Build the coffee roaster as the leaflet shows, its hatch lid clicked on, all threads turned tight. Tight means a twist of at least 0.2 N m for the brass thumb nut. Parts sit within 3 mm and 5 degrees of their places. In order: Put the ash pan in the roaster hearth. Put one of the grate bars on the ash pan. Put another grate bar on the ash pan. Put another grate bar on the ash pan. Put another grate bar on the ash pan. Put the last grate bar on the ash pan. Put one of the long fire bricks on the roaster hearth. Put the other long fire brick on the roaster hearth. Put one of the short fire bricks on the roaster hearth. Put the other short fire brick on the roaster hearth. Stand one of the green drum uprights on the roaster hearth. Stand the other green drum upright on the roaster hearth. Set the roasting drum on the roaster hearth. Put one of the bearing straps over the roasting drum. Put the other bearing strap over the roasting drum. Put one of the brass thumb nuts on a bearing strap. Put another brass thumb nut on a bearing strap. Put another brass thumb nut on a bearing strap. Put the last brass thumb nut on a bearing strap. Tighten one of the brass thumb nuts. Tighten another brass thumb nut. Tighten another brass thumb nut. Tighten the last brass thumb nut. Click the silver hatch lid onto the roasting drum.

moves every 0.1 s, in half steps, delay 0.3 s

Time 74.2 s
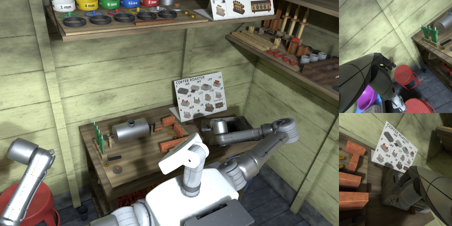C535 R581774578501597523498477597008t516533634i517568635m506547581r489544571e655699500 L377723445500600500548500412104t509510633i525388635m507387635r489387631e387721348

R459520454510452507500
R460528455510452507500
R469538461507460505500
R479544473502472504500
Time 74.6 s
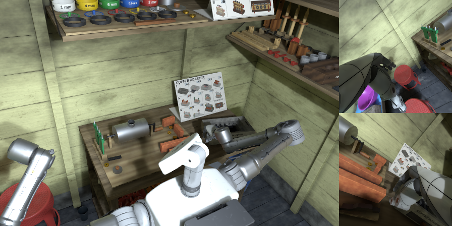C535 R573776570491595530469469590009t516533634i517568635m506547581r489544571e657698496 L377723445500600500548500412104t509510633i525388635m507387635r489387631e387721348

R489534488502484504500e496520512
R498518496500494503500e497510508
Re497500505
hold
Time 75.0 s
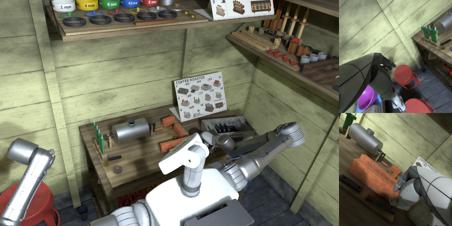C535 R565784562479593530446463575009t516533634i517568635m506547581r489544571e658701496 L377723445500600500548500412104t509510633i525388635m507387635r489387631e387721348

hold
hold
hold
hold
